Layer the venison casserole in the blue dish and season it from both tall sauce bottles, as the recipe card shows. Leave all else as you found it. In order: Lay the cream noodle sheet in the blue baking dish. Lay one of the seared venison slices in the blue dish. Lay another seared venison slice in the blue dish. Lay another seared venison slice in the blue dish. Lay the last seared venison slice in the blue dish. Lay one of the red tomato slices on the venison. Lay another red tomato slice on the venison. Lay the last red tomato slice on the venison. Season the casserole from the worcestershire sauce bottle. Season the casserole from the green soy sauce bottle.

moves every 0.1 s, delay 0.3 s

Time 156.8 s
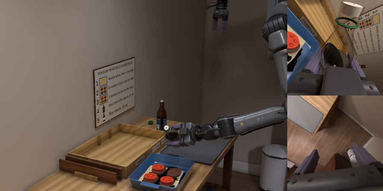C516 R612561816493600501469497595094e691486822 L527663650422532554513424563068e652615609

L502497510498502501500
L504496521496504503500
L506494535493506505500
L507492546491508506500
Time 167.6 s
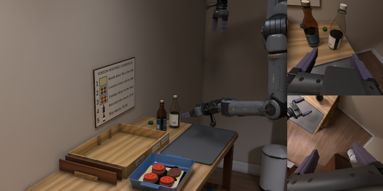C516 R612561816493600501469497595094e691486822 L563671751445545571579500561094e645625641

hold
hold
hold
hold
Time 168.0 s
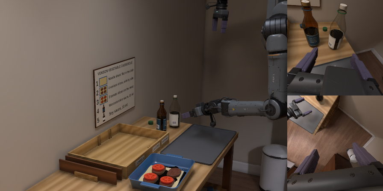C516 R612561816493600501469497595094e691486822 L563671751445545571579500561094e645625641

hold
hold
hold
hold
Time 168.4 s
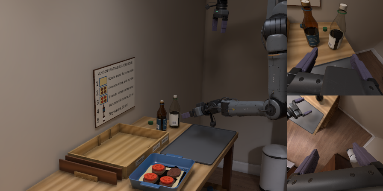C516 R612561816493600501469497595094e691486822 L563671751445545571579500561094e645625641

hold
hold
hold
hold
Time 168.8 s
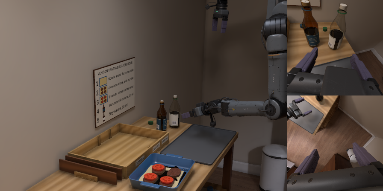C516 R612561816493600501469497595094e691486822 L563671751445545571579500561094e645625641

hold
hold
hold
hold
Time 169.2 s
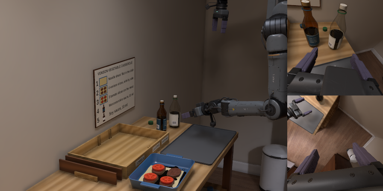C516 R612561816493600501469497595094e691486822 L563671751445545571579500561094e645625641

hold
hold
hold
hold
